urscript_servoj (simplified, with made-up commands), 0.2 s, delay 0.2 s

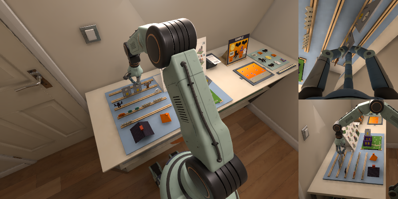R joints -1 38 80 0 54 1, 571 7 125, 0 0 -100, 100 -1 0, 5, tips 0 -10 148, 9 6 148, -8 6 148. Torso joints 271. Base. Camera 37 178 709, 51 -26 -82, -45 -89 0
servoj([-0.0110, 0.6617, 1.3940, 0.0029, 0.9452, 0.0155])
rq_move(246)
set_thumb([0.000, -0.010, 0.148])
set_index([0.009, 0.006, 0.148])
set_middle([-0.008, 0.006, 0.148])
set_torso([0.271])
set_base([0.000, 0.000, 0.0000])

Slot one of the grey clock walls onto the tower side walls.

servoj([-0.0094, 0.6358, 1.3880, 0.0032, 0.9768, 0.0138])
rq_move(211)
set_thumb([0.000, 0.020, 0.128])
set_index([-0.022, -0.014, 0.120])
set_middle([0.022, -0.013, 0.121])
